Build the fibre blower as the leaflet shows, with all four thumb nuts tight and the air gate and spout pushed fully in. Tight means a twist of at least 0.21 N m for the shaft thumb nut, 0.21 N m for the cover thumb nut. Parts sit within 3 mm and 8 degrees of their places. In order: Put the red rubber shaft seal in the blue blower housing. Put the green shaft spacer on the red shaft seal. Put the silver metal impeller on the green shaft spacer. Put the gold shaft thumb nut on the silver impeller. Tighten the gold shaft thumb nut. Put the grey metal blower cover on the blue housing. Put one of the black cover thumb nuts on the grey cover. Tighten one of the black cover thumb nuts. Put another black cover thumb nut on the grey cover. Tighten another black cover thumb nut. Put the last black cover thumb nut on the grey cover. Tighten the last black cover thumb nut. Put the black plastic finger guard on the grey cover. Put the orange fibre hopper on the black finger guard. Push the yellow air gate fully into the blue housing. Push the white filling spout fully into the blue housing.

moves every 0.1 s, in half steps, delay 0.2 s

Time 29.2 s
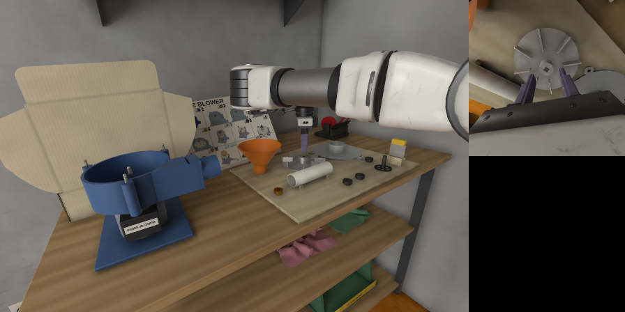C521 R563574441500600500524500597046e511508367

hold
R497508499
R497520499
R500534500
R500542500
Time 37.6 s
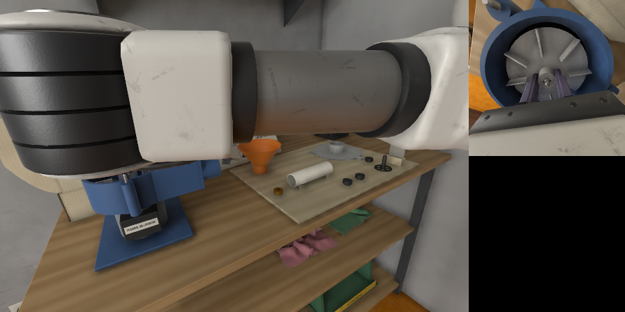C521 R435554363500600500530500595031e479501284

R500500500500500500514
hold
hold
hold
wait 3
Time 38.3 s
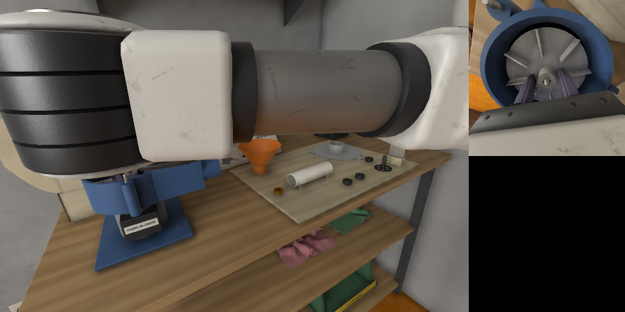C521 R435554363500600500530500595045e479501284

hold
R500488500
R500474500500500500497
R500452500
R505436502
R527430508e506460499
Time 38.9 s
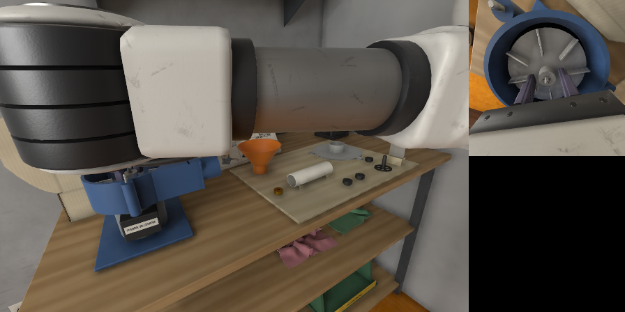C521 R435551363500600500530500595045e479500284

R553436515500502500500
R578456520
R594478525500502500500
R600494527e503492492
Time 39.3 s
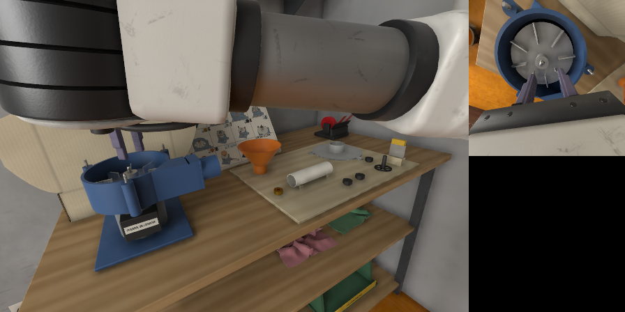C521 R441537364500600500530500595042e480493284

R600502527e502490499
R600506527499502498500e500496504
R601510528e498498514
R601512528e498498517
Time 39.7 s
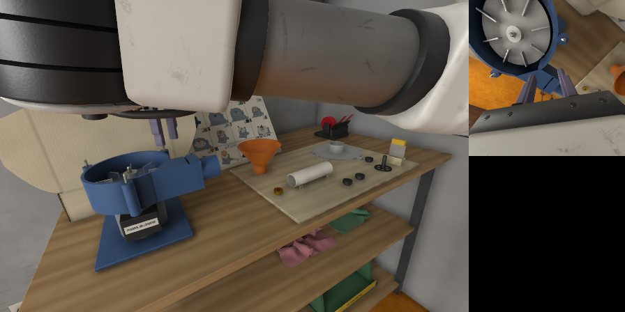C521 R462534370499600500531500595042e481490283

R601510528500502500500e497498524
R601510528e497496529
R601510528e497496533
R600514527501502497500e498498544
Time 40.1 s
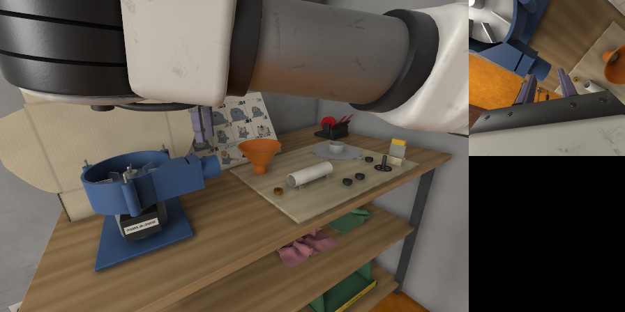C521 R484536376499600500533501595042e480490287

R598522528e498500548
R593536526500502500500e498504553
R587548524500502500500e499512555
R576564521e498522548
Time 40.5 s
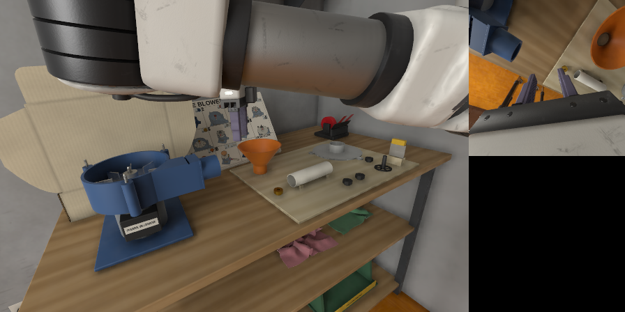C521 R506540382500600500534500594042e480489296

R563578517499502498500
R548588513
R534594509502502499500
R523592506e500542521
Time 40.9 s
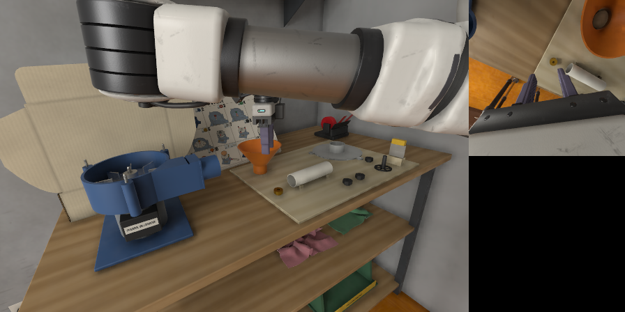C521 R523553387500600499535501594042e480493307

R513584502
R505560502500502500500
R503536501
R500516500
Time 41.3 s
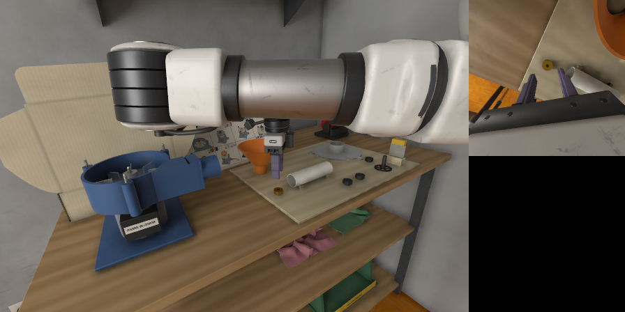C521 R528573388500600500536500593042e480503313

R500506500
hold
hold
R497506499
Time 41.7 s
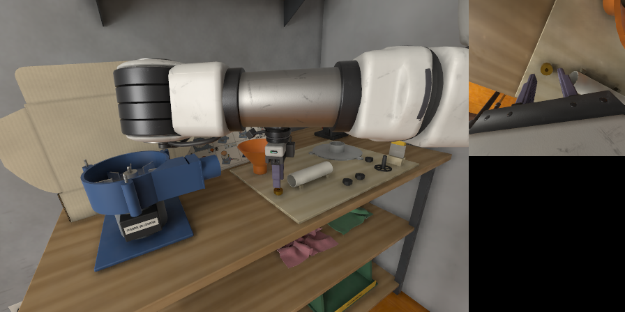C521 R529578388500600500536500593042e480506314

R497516499
R497530499
R498538501
R500532500
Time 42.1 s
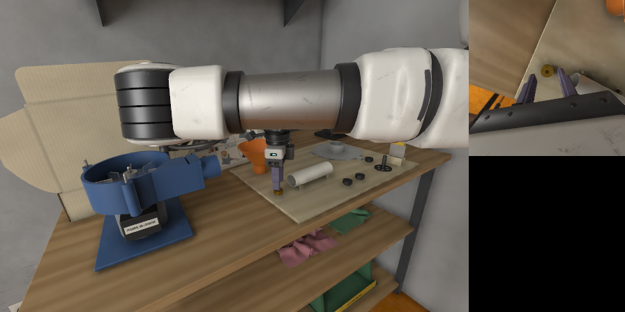C521 R528580388500600500536500593042e480507313

R500522500
hold
hold
R500500500500500500460
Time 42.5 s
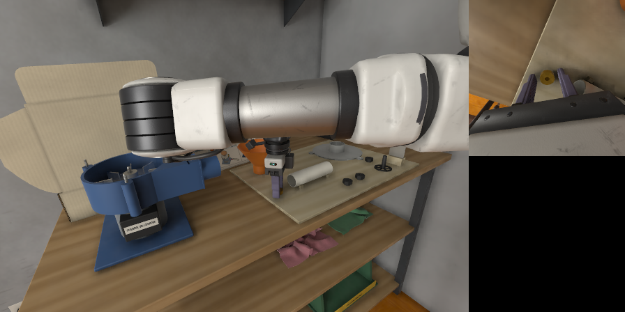C521 R528587388500600500536500593042e480511314

R500500500500500500460
R500500500500500500460
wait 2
R502500499500500500472
hold
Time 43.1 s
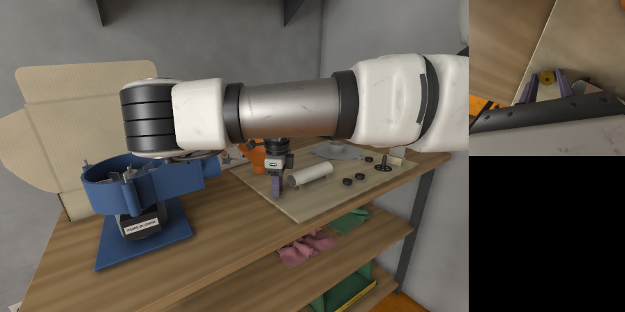C521 R528587388500600500536500593027e480511314

R500500500
hold
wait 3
R500486500
R500470500
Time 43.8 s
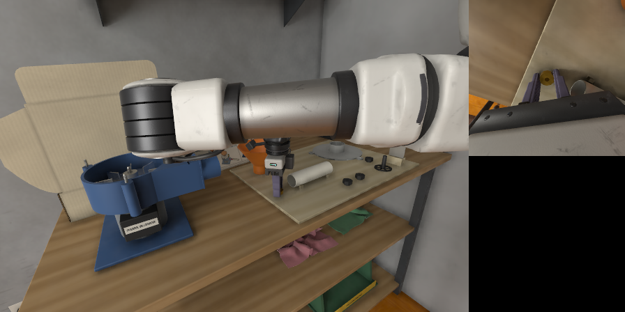C521 R528587388500600500536500593026e480511314

R497442499
R495418498e500452491
R489402497e500438482
R482396496
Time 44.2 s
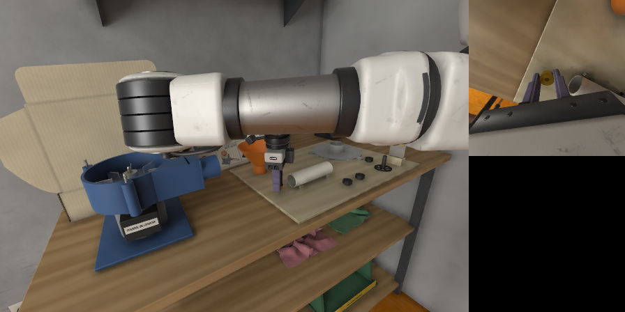C521 R528580388500600500536500593026e479508313

R469398492
R456402489
R442414483e503460453
R429426481e503468449
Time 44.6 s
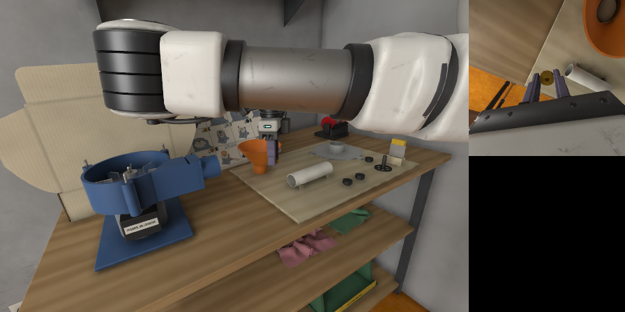C521 R524558387500600500536500593026e480496308

R414442478e502484447
R405458473e502492447
R399474472e503496449
R397484472e503500453
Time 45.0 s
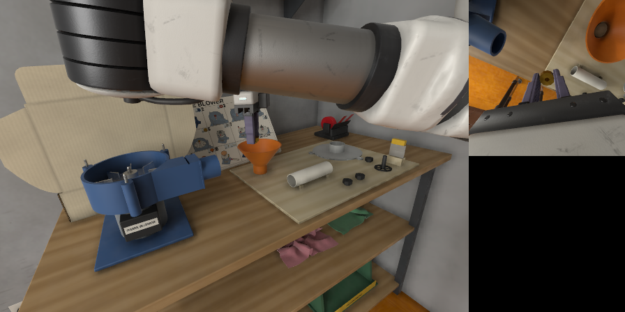C521 R509542383500600500536500593026e480490297

R395490472e502508461
R395490472e502508470
R397490471e502506474
R397492471e501504481
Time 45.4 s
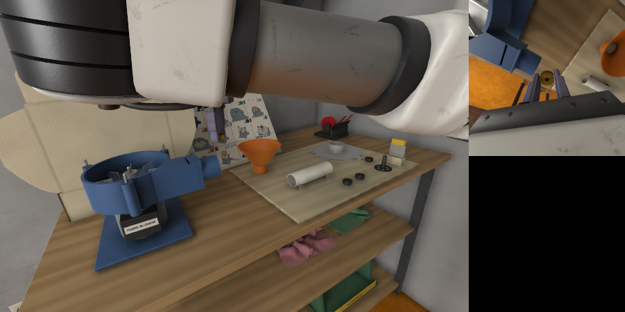C521 R486537377500600500536500593026e481490287

R395492472e501504488
R395494472500500500500e501504493
R395496472e500502500
R397502472e499502507
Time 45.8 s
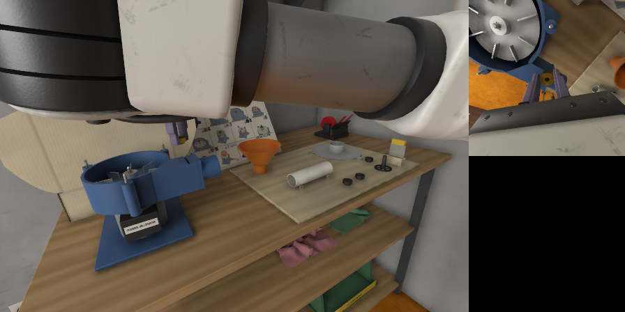C521 R463535370500600500536500593026e481492283

R407514477e498506510
R422524480
R453530488
R486530498
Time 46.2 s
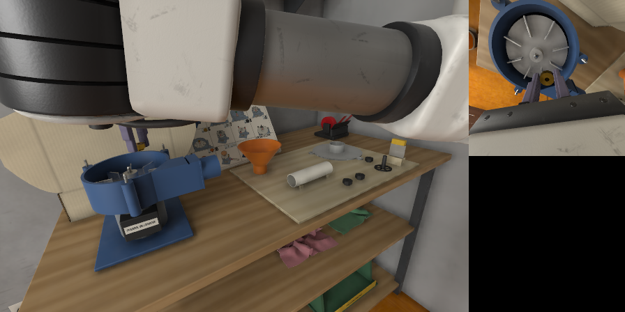C521 R441536364501600500536500593026e480493284

R499518503
R501506502
hold
hold
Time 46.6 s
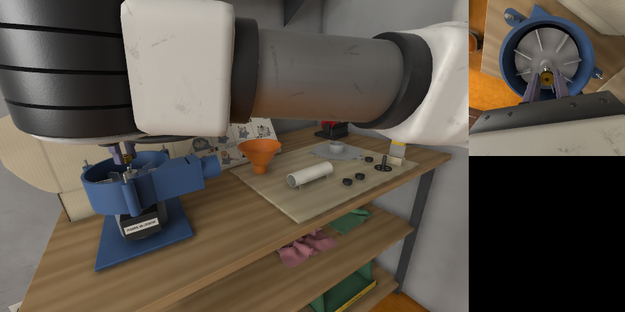C521 R435542363500600500536500593026e480496285

R500502500
R498504501
R498506501
R500508500
R500508500
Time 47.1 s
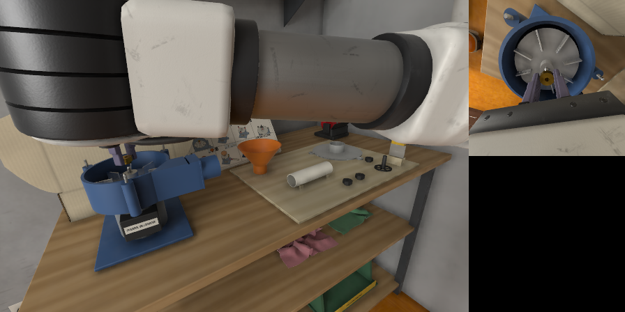C521 R435542363500600500536500593026e480496285

R500510500
R500512500
R500516500
R500514500
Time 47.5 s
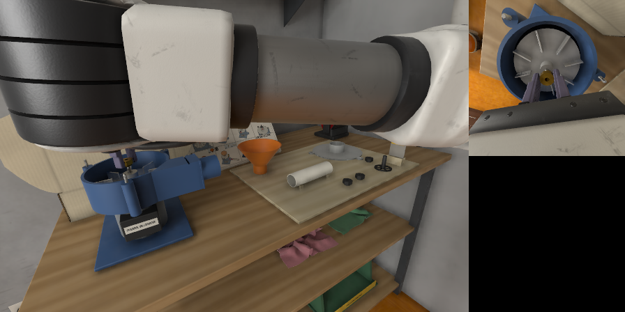C521 R435544363500600500536500593026e480497285

R500510500
R500506500
hold
hold
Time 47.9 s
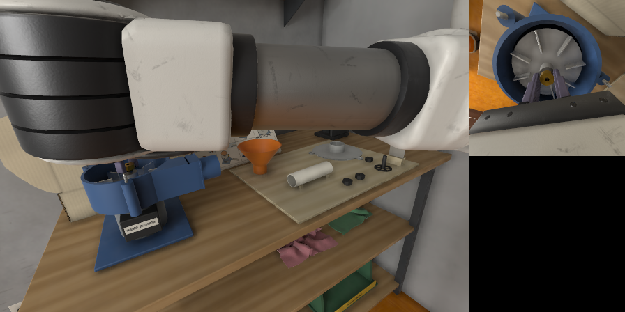C521 R435547363500600500536500593026e479499285

R500504500502546499500e502498495
R501504502502592499500
R501504502500610500500
R501504502500612500500e501506497
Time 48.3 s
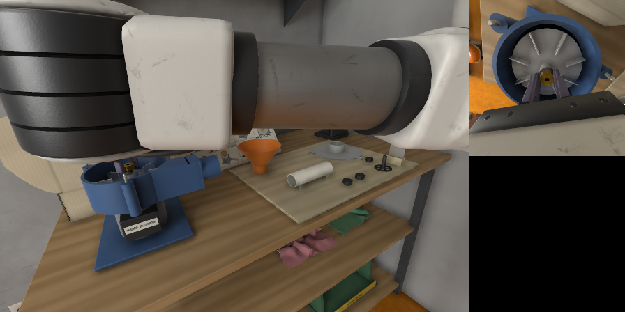C521 R435547363500600500556500583026e479499285

R500504500502612499500
R500502500502610499500e498504501
R500502500502610499500
R500502500500612500500e501504497
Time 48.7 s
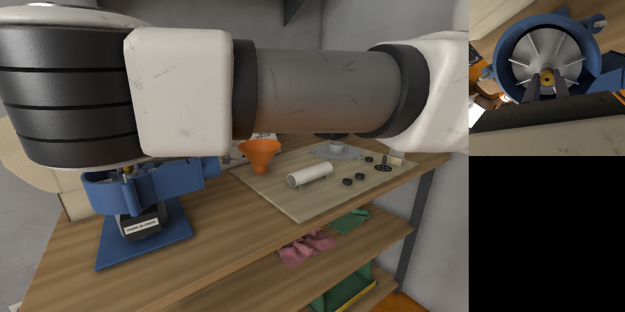C521 R435547363500600500599500515026e479500285

R500502500500612500500
R500502500499610498500e502500499
R500502500499610498500
R498502501502610499500e501504497
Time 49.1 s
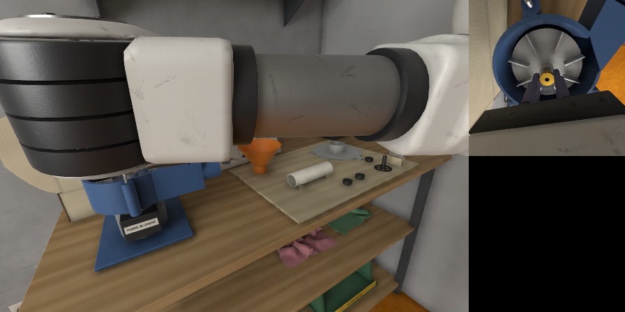C521 R436547363500600500578500437026e479501285

R498502501502610499500
R498502501500610500500e500502500
R498502501500610500500
R498502501502610499500e501502497
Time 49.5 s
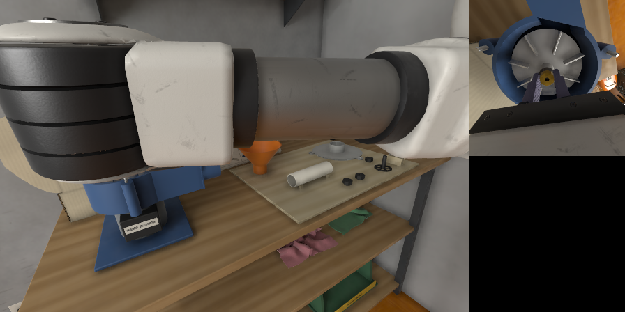C521 R436547363500600500507500400026e479502285

R498502501502610499500
R498502501500602500500
R499502503500564500500e499500503
R499502503
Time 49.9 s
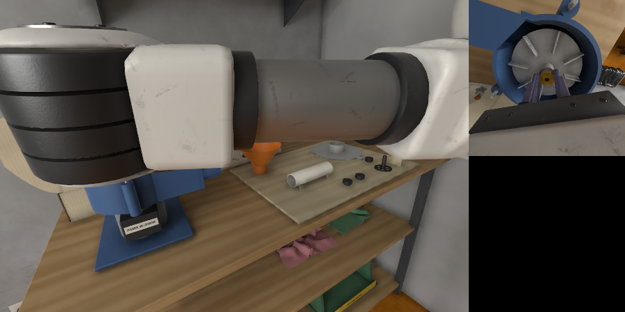C521 R436547362500600500432500427026e479502284

hold
hold
R499502503500500500510
R499502503500500500508
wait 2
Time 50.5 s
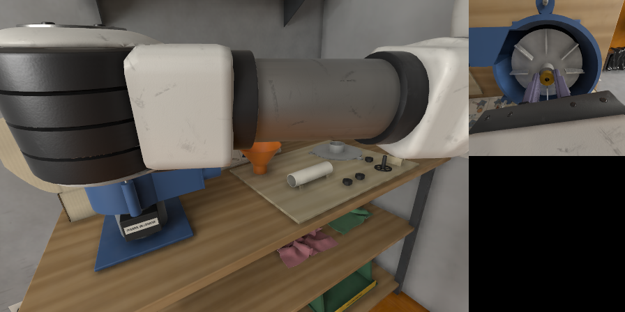C521 R436547362500600500419500441026e479502284

hold
R500500500
R500500500500476500500
R500502500500432500500
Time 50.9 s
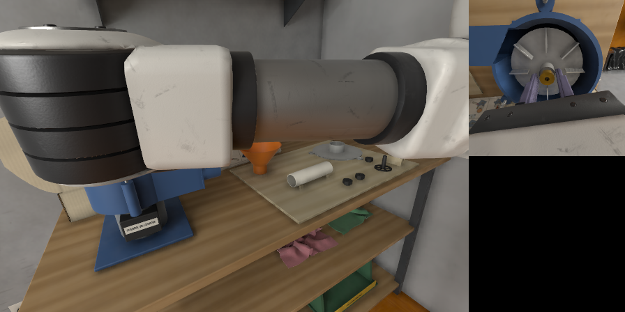C521 R436547363500600500419500441034e479502285

R500500500500400500500e500496500
R500500500500392500500
R500500500500390500500e500494500
R500500500500390500500
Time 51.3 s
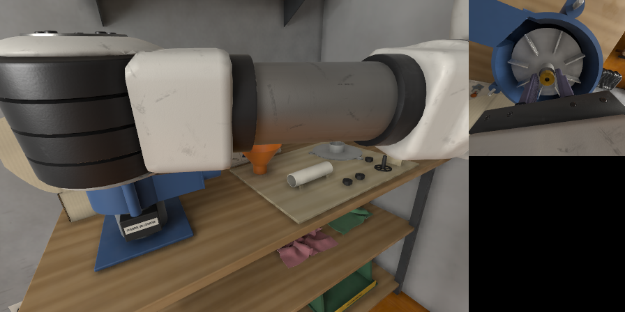C521 R436548363500600500452500412034e479502285

R500498500498390501500e499496503
R502500499498390501500
R502500499500390500500e501494497
R500500500500390500500
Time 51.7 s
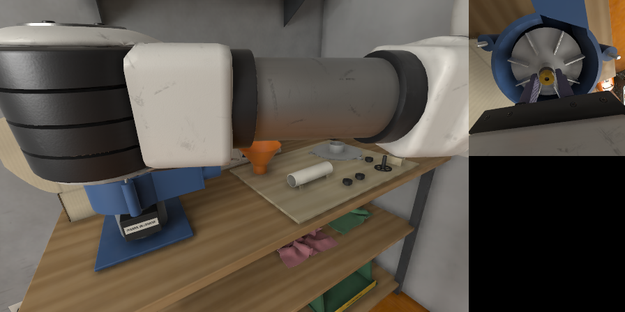C521 R436547363500600500532500405034e479502285

R500500500498390501500e502492499
R500500500498392501500
R499500498500392500500
R500500500500390500500e500496500
